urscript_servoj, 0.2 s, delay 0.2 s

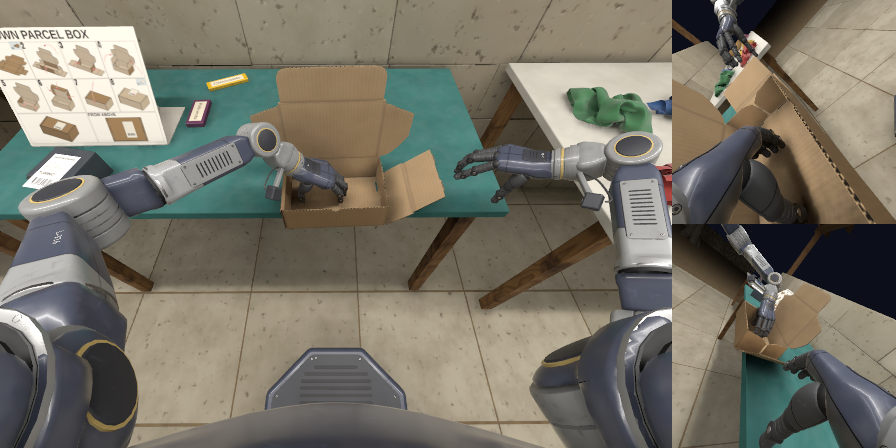R joints 69 56 -59 69 104 -87 -75, 503 -328 887, 16 34 -93, 39 84 37, 94, tips 15 -6 125, 21 101 126, 4 105 125, -12 102 122, -28 101 104. L joints 30 71 -93 70 101 -52 -59, 537 38 796, 11 -1 -99, -4 100 -1, 85, tips 15 4 124, 21 -97 125, 4 -97 125, -13 -97 122, -28 -97 106. Torso joints 521. Base. Head 0 58. Camera 99 -1 1368, 53 0 -85, 0 -100 0
servoj([1.1984, 0.9781, -1.0322, 1.1991, 1.8141, -1.5112, -1.3061]) # right
rq_move(5) # right
set_thumb([0.015, -0.006, 0.125]) # right
set_index([0.021, 0.101, 0.126]) # right
set_middle([0.004, 0.105, 0.125]) # right
set_ring([-0.012, 0.102, 0.122]) # right
set_little([-0.028, 0.101, 0.104]) # right
servoj([0.5181, 1.2386, -1.6251, 1.2231, 1.7632, -0.9138, -1.0354]) # left
rq_move(28) # left
set_thumb([0.015, 0.004, 0.124]) # left
set_index([0.021, -0.097, 0.125]) # left
set_middle([0.004, -0.097, 0.125]) # left
set_ring([-0.013, -0.097, 0.122]) # left
set_little([-0.028, -0.097, 0.106]) # left
set_torso([0.521])
set_base([0.000, 0.000, 0.0000])
set_head([0.0002, 1.0111])

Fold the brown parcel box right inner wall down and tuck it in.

servoj([1.0831, 0.9578, -1.0460, 1.0132, 1.8266, -1.5050, -1.4889]) # right
rq_move(17) # right
set_index([0.021, 0.100, 0.126]) # right
set_middle([0.004, 0.101, 0.125]) # right
set_ring([-0.013, 0.102, 0.121]) # right
set_little([-0.028, 0.100, 0.104]) # right
servoj([0.5124, 1.2233, -1.6344, 1.2066, 1.7565, -0.9060, -1.0471]) # left
rq_move(33) # left
set_thumb([0.017, 0.001, 0.125]) # left
set_index([0.021, -0.098, 0.125]) # left
set_little([-0.028, -0.098, 0.106]) # left
set_torso([0.520])
set_base([0.000, 0.000, -0.0002])
set_head([-0.0025, 1.0102])
